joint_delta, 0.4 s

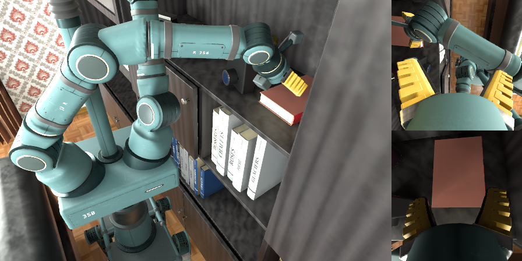R joints -67 53 1 62 18 48 138, 279 474 465, -11 68 -73, 98 18 2, 76. L joints 25 -31 24 82 -8 110 -9, 225 269 703, 27 2 -96, 0 -100 -2, 87. Torso joints 183. Camera 740 -25 851, -67 33 -66, 45 89 -1

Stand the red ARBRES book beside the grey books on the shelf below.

R463622477320500526573499 L500500501500500500501501
